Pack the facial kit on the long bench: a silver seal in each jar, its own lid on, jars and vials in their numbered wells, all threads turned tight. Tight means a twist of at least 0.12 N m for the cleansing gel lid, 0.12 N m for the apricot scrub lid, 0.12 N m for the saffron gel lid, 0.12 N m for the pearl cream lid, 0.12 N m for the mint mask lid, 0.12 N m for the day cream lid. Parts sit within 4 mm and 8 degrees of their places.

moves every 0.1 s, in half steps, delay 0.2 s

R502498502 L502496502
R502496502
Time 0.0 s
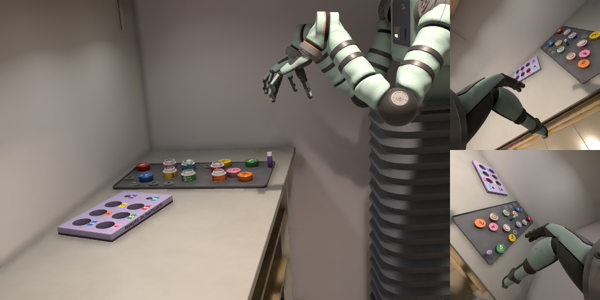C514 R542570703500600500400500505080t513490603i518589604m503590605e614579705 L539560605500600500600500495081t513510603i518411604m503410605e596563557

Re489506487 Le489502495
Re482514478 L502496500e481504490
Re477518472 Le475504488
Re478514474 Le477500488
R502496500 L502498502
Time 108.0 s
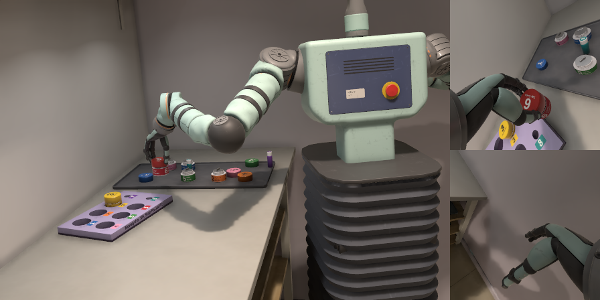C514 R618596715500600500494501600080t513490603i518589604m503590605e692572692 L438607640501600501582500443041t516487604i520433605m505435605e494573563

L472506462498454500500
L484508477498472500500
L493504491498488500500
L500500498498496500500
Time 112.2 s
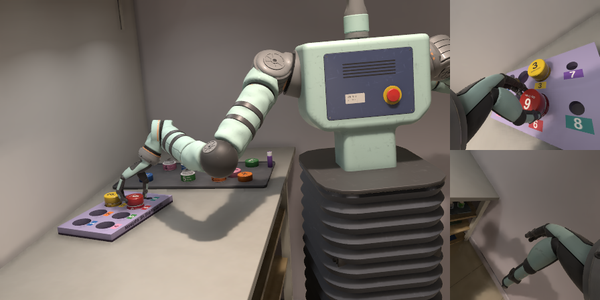C514 R613596697500600499494501600080t513490603i518589604m503590605e687572674 L424624609500600500596500529041t516487604i520433605m505435605e489585554

L500520498500524500500
L498520498500554498500
L498520498500582496500
L498522496500598496500e518450460
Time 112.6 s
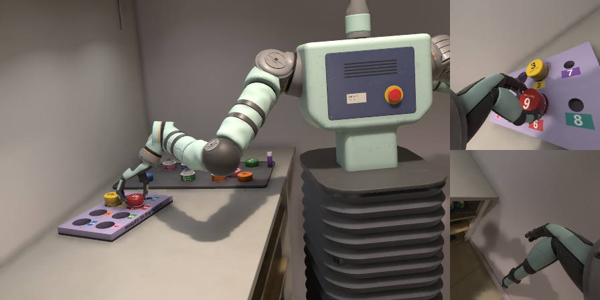C514 R614596697500600499494501600080t513490603i518589604m503590605e687572674 L424625609499600500598501521040t516487604i520433605m505434605e489584552

L498522496498604496500e524484478
L498520496498604498500e520514496
L496520496500606498500e501524512
L496522496500606498500e476512520
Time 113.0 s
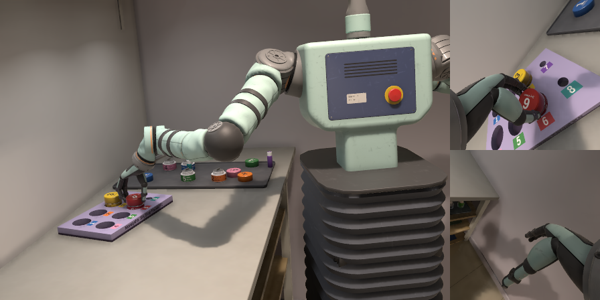C514 R614596697500600500494500600080t513490603i518589604m503590605e687572674 L424625609500600499588500453041t515486604i520432605m505434605e492572543

L496522498500606498500e455504530
L496520498500606498500e442504541
L496520498500606498500
L496520500498608498500
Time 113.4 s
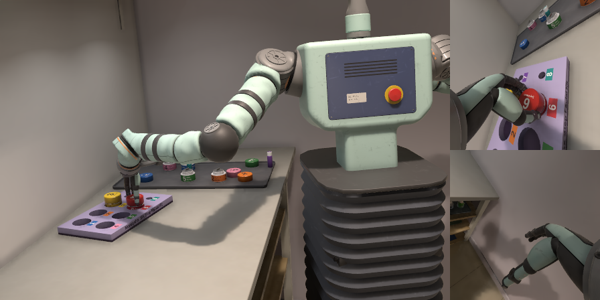C514 R614596697500600499494500600080t513490603i518589604m503590605e687572674 L423625609499600500528500404041t515486604i520432605m505434604e487574547

L496520500498608500500
L496520500498606500500
L496520500498606498500
L498520498498606498500
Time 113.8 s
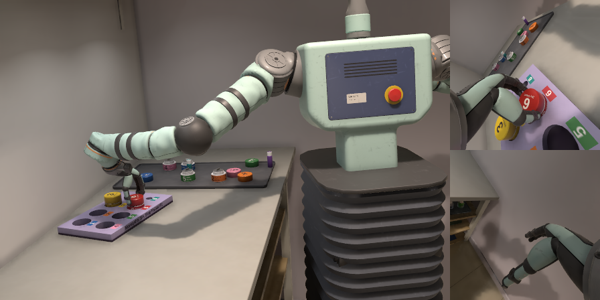C514 R614596697500600500494500600080t513490603i518589604m503590605e687572674 L423625610499600501450500413041t515487604i520433605m505434604e472571559

L498520498498606500500
L498520498498606500500
L498518498498606500500
L496518498498606500500e483486532
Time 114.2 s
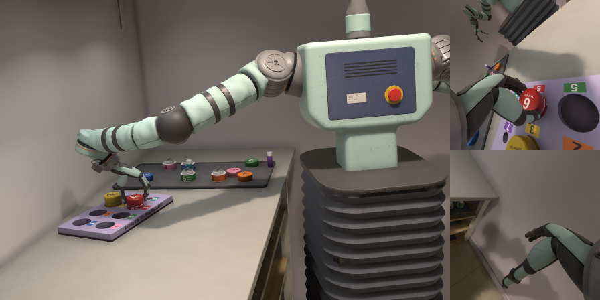C514 R614596697500600499494500600080t513490603i518589604m503590605e687572674 L423625611500600501403500476040t516487604i520433605m505435604e460567574

L498518498498606500500e484472520
L498518498500606500500e491476507
L498518496500602498500e501496494
L496518496500580498500e507512489
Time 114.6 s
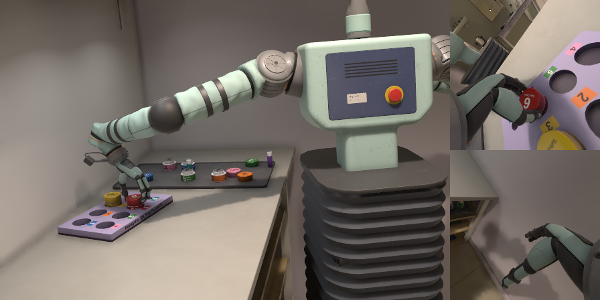C514 R614597697500600499494500600080t513490603i518589604m503590605e687572674 L424626611499600500415500553040t518486604i520432605m505435604e456561580

L496518496500552500500e509514487
L496518496502526500500
L494518497502510498500
hold
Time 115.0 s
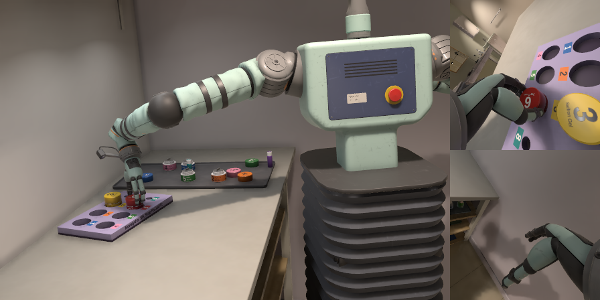C514 R614596697500600499494501600080t513490603i518589604m503590605e687572674 L425626611499600499458500591039t523486604i519432605m504436604e456558579

hold
L496508496502494500500t497479496i500512499m501509498
L498498496502486500500t501500500i500501500m500501500
L498498496500484500500t500501500i500499500m500499500
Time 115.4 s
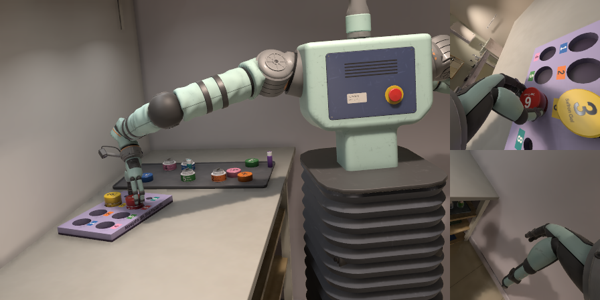C514 R614596697500600499494501600080t513490603i518589604m503590605e687572674 L425626611500600499461500592039t523486604i519432605m504436604e456558579

L498498498500484500500t501501500i500498500m500499500
L500496498i500498500m500498500
Lt501501499i500497500m500498500
L502494498t497509500i500492500m500491501
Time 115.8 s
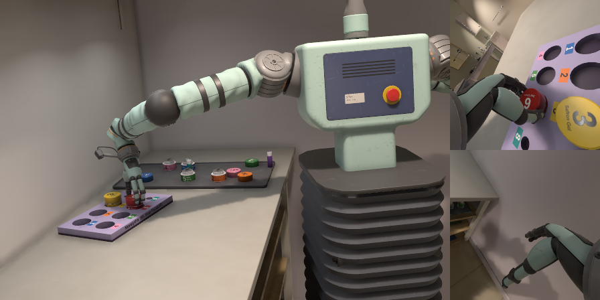C514 R613596697500600499494501600080t513490603i518589604m503590605e687572674 L424625611500600499451500587045t522490604i519430605m504434604e455556579

L502492498t493510500i501493500m501488501
L502486498t492506501i501496500m501493501
L504478502500498500500t494501500i501501500m501499500
L515460513500494500500
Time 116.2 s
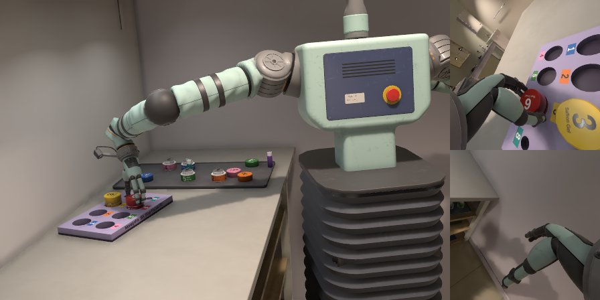C514 R613596697500600500494501600080t513490603i518589604m503590605e687572674 L424625611500600500450500587059t519496604i519424605m504426605e455556579

L531446527500490500500i500502500
L553458555500484500500t499499500
L576480579500476500500
L584492589500472498500
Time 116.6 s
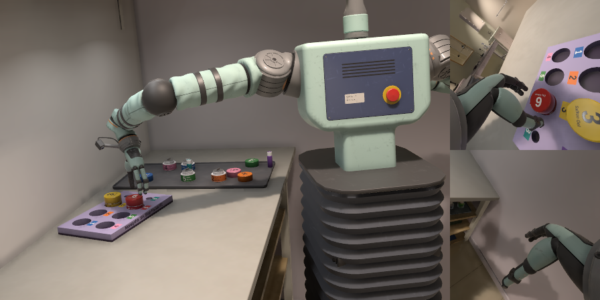C514 R613596697500600500494501600080t513490603i518589604m503590605e687572674 L427617614499600500446500584060t514497604i520424605m505425605e454548579

L585496593502470498500
L585496593502466500500e489502551
L587496590502464500500
L587496590502464498500
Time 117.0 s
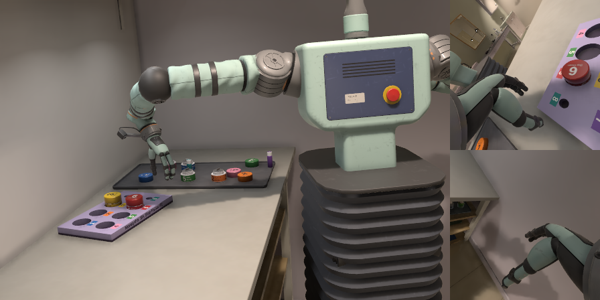C514 R613596697500600499494501600080t513490603i518589604m503590605e687572674 L444615633499600499431500572059t513497604i520425605m505425605e451542590

L587496590502464498500
L587498592504464500500
L585498593504462500500
L587496592502462498500
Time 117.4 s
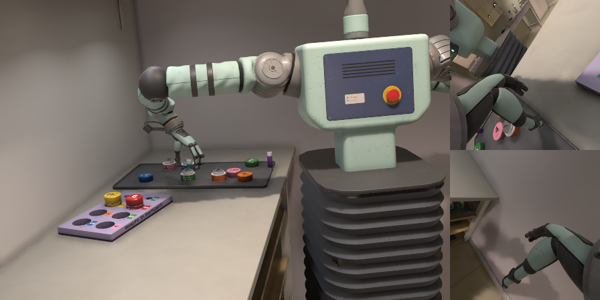C514 R613596697500600500494500600080t513490603i518589604m503590605e687572674 L463615653499600499414500551059t513497604i520425605m505425605e449544602

L587496594502464498500
L587496594504464500500
L587498594504466500500
L587500592502468500500
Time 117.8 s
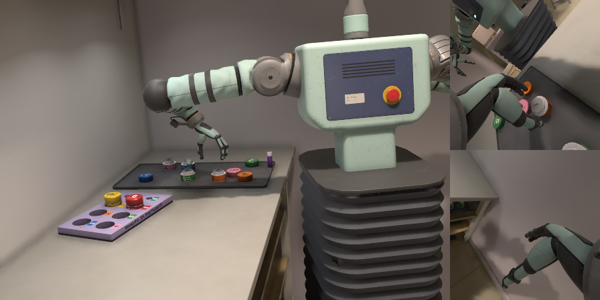C514 R613596697500600500494500600080t513490603i518589604m503590605e687572674 L482615673499600499403500526059t513497604i520425605m505425605e450555613

L587502592502468500500
L582508587504472500500
L573514576504478498500
L553520553502484498500
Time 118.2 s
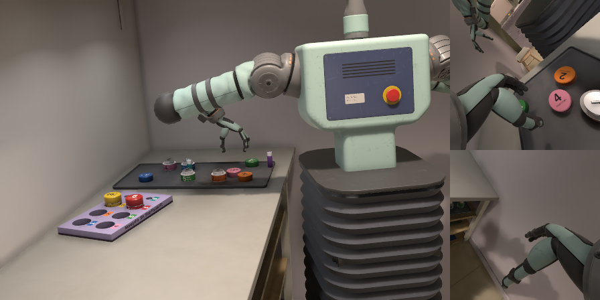C514 R613596697500600500494500600080t513490603i518589604m503590605e687572674 L500616694499600498400499502059t513497604i520425605m505425605e455566629

L531522531502488500500
L515514515
L506506503
hold
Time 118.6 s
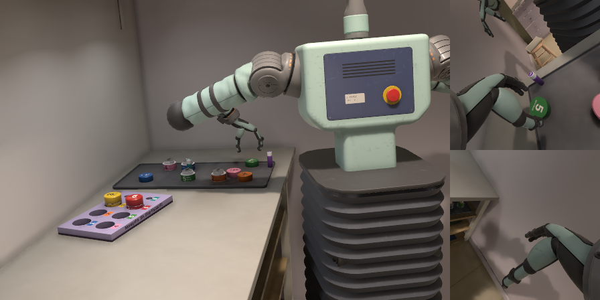C514 R614596697500600499494501600080t513490603i518589604m503590605e687572674 L512620706500600499401500488059t513497604i520425605m505425605e461574639

hold
hold
L502504498
L502512498500502500500
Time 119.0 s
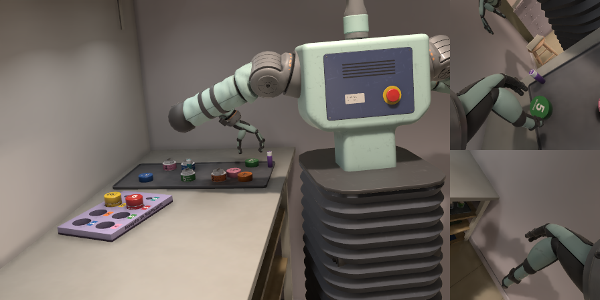C514 R613596697500600499494501600080t513490603i518589604m503590605e687572674 L512622707500600500401500488059t513497604i520425605m505425605e462575640

L502524498500504500500
L502534498500506500500
L500532498
L500524498
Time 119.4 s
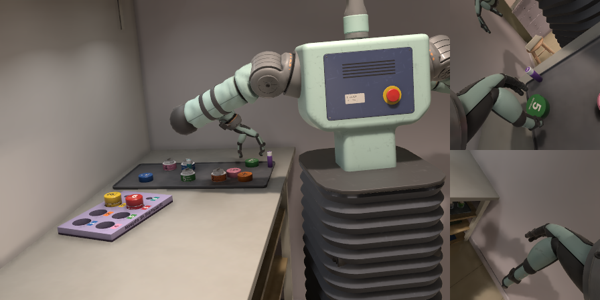C514 R613596697500600499494501600080t513490603i518589604m503590605e687572674 L513626707500600499400500490059t513497604i520425605m505425605e463576640

L502514498
L502506498
L502502498
hold
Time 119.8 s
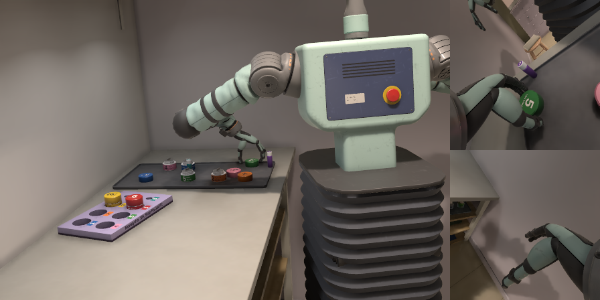C514 R613596697500600499494501600080t513490603i518589604m503590605e687572674 L513631707500600499400500491059t513497604i520425605m505425605e465580640

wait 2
Lt500494500i500505500m500505500
hold
Li500505500m501505500
Lt499495500i500505500m501505500
